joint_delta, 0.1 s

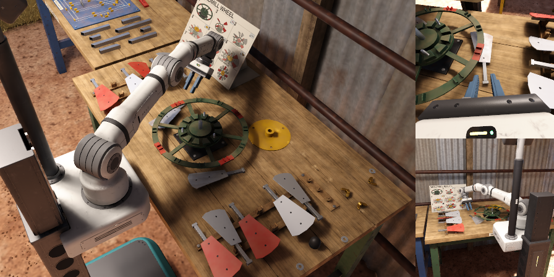R joints -30 77 33 9 113 11, 571 334 77, -66 -21 -72, -32 95 3, 26. Torso joints 564. Base. Camera -102 -830 1202, 38 57 -73, 84 -53 2

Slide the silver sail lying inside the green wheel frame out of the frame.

R498509499498502499500 B500500500
